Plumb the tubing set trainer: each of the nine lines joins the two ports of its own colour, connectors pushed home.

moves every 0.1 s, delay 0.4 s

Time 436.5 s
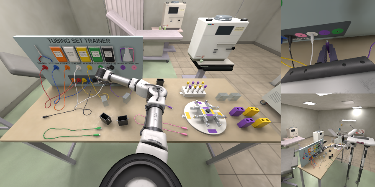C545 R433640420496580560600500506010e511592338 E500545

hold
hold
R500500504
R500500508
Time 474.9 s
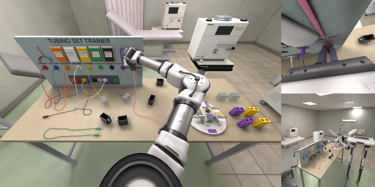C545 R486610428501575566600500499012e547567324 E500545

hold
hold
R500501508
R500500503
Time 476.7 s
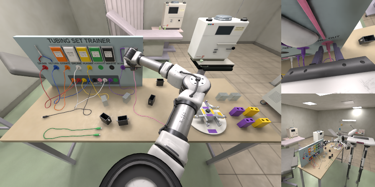C545 R486609428500574567600500499033e548567323 E500545

R519490461497505502500
R529502451493512504500
R535512447490520506500
R535516448487526507500
R535518450487530507500
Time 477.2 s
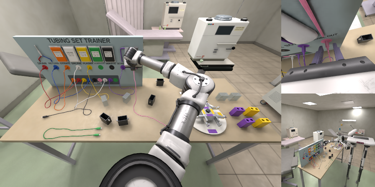C545 R487606424501574567600500499033e551565321 E500545

R535519451487532506500e515496483
R535519450488532505500
R535519450489533503500
R535519450491534500500
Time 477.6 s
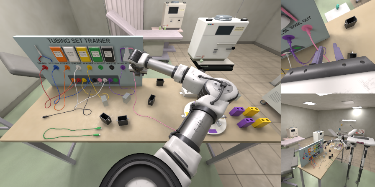C545 R499609404510582557597506475033e562563311 E500545

R535518450492534498500
R535517450494534497500
R535517450495534495500e509490483
R536517450496534493500e505480483
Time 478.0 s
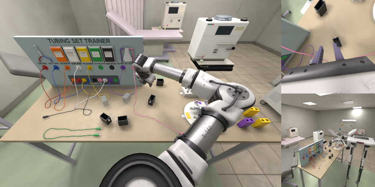C545 R515617382525591533572505431033e569562302 E500545

R536516450497534491500e505484484
R535516450498533489500e506491485
R534517451500532487500e502485488
R534518451501531485500e500484490
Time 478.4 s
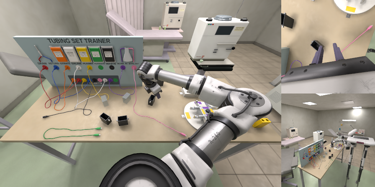C545 R527623364538591514539497408033e572561297 E500545

R533519452502529485500
R530524457501522488500
R525527465501514491500
R515527478500507495500
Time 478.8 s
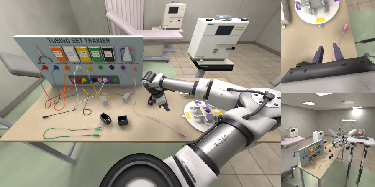C545 R541630344552585491494493400033e574555290 E500545

R506523490
R501515498
hold
hold
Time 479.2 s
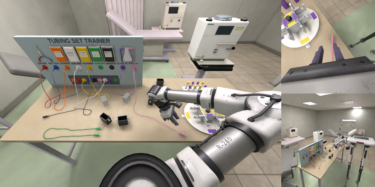C545 R554640326561575474462500408033e577556286 E500545

hold
hold
R505504497500502500500
R511510492500504500500
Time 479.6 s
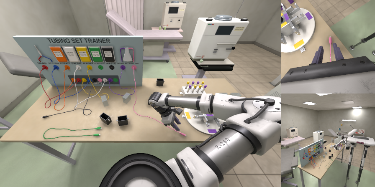C545 R555645324562574473461500408033e577558286 E500545

R517516488501506500500
R518518487501508500500
R516520489500507500500
R510520493500505500500
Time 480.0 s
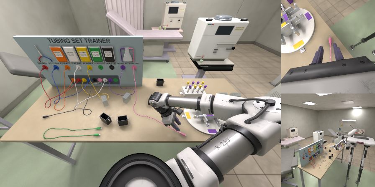C545 R556646324561574472459500409033e578558286 E500545

R505518496500503500500
R502513498
R501507500
hold
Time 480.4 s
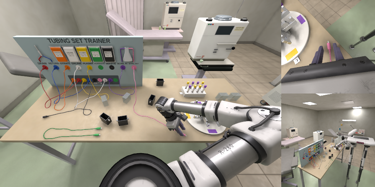C545 R562654319558574467451500413033e580562282 E500545

hold
hold
hold
R500502501500500501468
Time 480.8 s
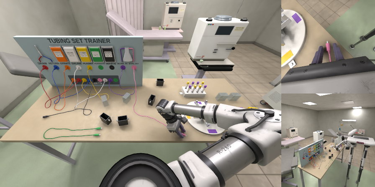C545 R563658318558574466449500414033e581565282 E500545

R500501501
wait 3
R500501499500500500500
hold
hold
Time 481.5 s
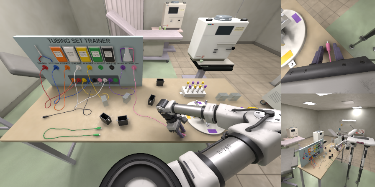C545 R563658318557574466449500414032e581565282 E500545

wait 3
R499485500
R498468500500499500500
R492451503500497500500
R485444506500494500500e493467494
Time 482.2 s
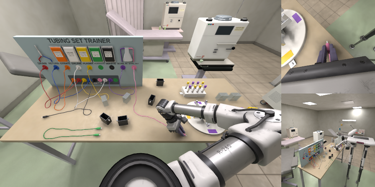C545 R563658319558574466449500414012e581565282 E500545

R475441511499487500500e489466499
R469444514499481500500
R463447517499476500500
R460449519500474500500
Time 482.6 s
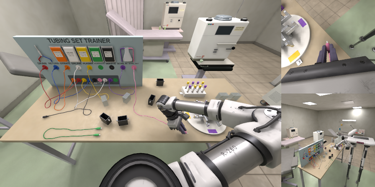C545 R562647319558575467450500413012e580558279 E500545

R458450520500474500500
R458451521499474500500
R460450523499474499500e484480508
R462449524500473500500e493496509
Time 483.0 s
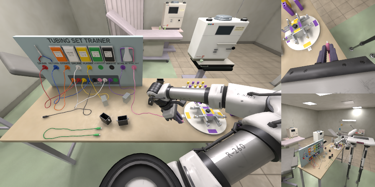C545 R550624324564575482472500404012e575544280 E500545

R464447526501473500500e498501508
R467446527501472500500e496498505
R469445529504471499500
R470443530508471498500
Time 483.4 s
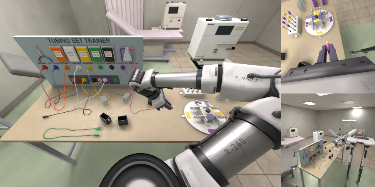C545 R532601334566574509513500401012e567533284 E500545

R472442532513471498500
R473442533516471497500
R474445536518471495500
R475447539518471493500e508518509
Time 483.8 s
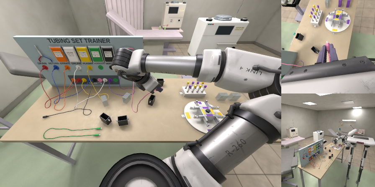C545 R518579345558573536551503414012e565531284 E500545

R478453540516471491500e511526513
R481460541513470490500e513535516
R484466540511470488500e512537515
R484470541510470488500
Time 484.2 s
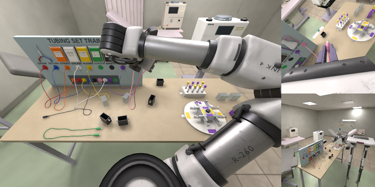C545 R507555359540558571580514442012e567533284 E500545

R485474542509470486500
R486477543508470485500
R486481544507470484500
R484487545505470484500
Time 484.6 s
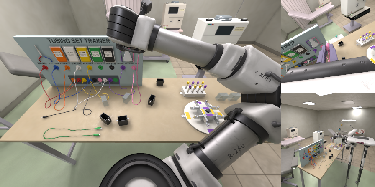C545 R501541372518542589597509476012e570543289 E500545

R479499546502471484500
R474512546497473486500
R468531539491478489500
R465547528485483492500
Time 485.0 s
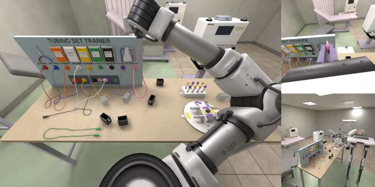C545 R495531389487532594598489517012e572552293 E500545

R464559516481487494500
R465562509480489496500
R466562505480489497500
R466562503480489498500
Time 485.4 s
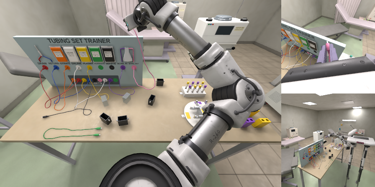C545 R485535407461540583581472551012e565556304 E500545

R466561502482489498500
R465559501486490499500
R465558502491494500500
R466558502495500500500
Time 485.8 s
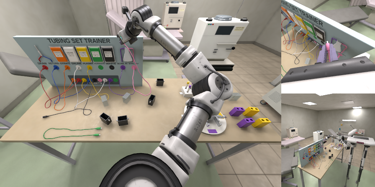C545 R469562412451564559567486572012e553562319 E500545

R465557502497505500500
R465556501499507500500
R464556501500509500500e483521510
R463555501501509500500e480521511
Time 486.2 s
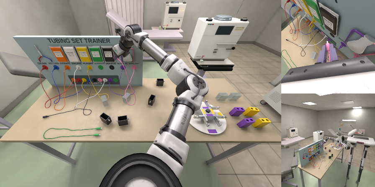C545 R456583412446573541559498581012e546569325 E500545

R462553503500513500500
R462550504500518500500
R464545506500525500500
R466538508501530500500
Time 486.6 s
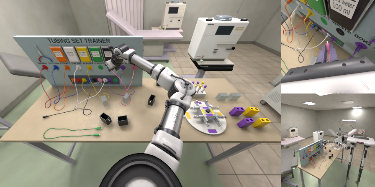C545 R440609413450575544567500574012e537579331 E500545

R468531510501533500500
R470526512501532500500
R473519515500528500500
R477514516500523500500
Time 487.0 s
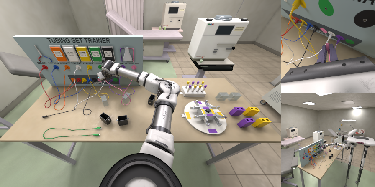C545 R425628415464575556584500554012e521584336 E500545

R483508513500518500500
R489504510501514500500
R495501506
R499500502500503500500
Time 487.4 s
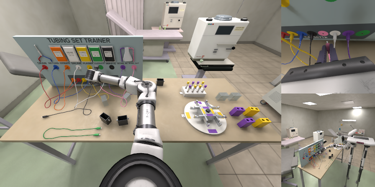C545 R414638419487575565598500520012e502587339 E500545

hold
hold
hold
R500500504
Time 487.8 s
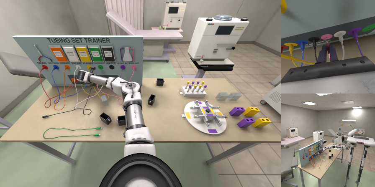C545 R409641423500574567600499500012e487588339 E500545

R501500508
R500501508
R500501507
R500500505
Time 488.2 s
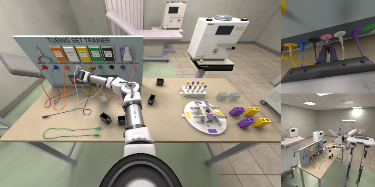C545 R409641423501574567600499500012e487588339 E500545

R501499505
R500500505
R500500507
R500500507
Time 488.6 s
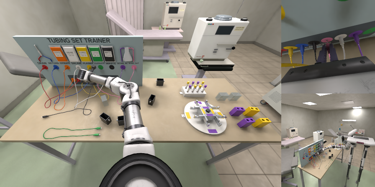C545 R409641426501574567600499500012e485588338 E500545

R500500508
R501501508
R501501508
R501501508502500501500
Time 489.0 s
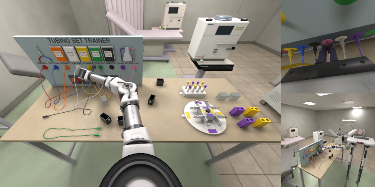C545 R409641428501575566600499500012e483588338 E500545

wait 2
R501501510
R501501511
R501501513
R501501514
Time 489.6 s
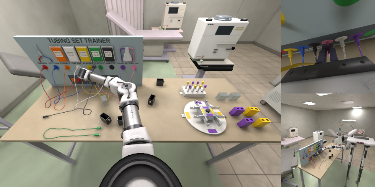C545 R409641428501575566600499499012e483588338 E500545

R501501515
R501502516
R501502516
hold
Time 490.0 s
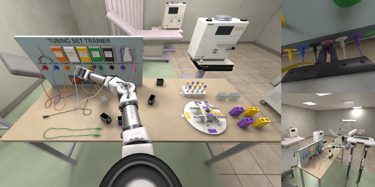C545 R409641428501576565600499499012e482588339 E500545

hold
R501502513
hold
R501501510
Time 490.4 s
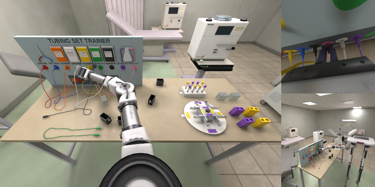C545 R409641429501576565600499499012e481588338 E500545

R501500506
R501500502
R501499500
R501499499
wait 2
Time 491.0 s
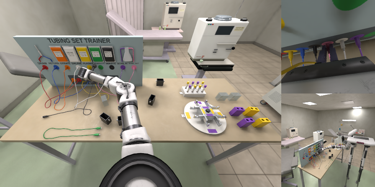C545 R409641429501575566600499500012e482588338 E500545

R501499499500500500521
hold
hold
hold
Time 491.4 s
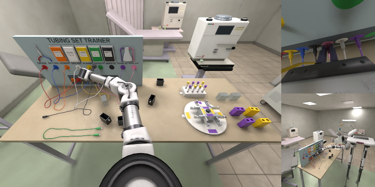C545 R409641429500574567600500500012e483588338 E500545

hold
hold
R500499499
R500490491
R500480480
